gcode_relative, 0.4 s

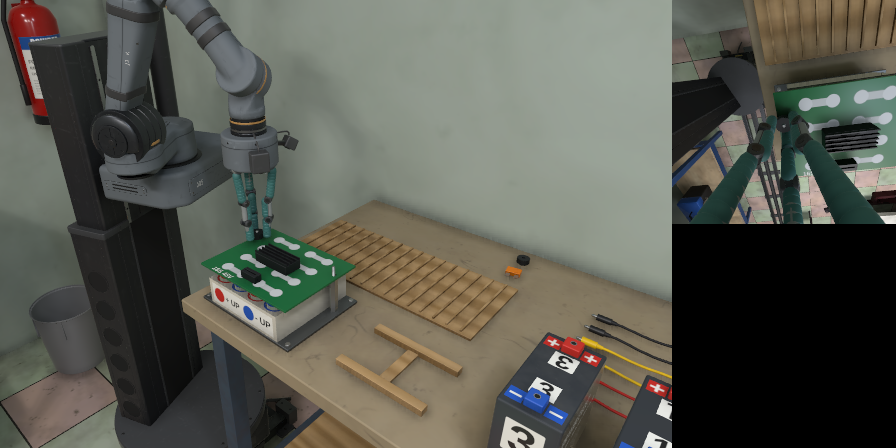R 348 -112 94, 0 0 -100, 97 26 0, 23. Base. Camera 816 -867 563, -33 82 -46, 93 37 0

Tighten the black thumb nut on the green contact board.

G91 G1 X-0.4 Y0.9 Z-0.1 A0.0 B0.0 C-49.7 S13.8
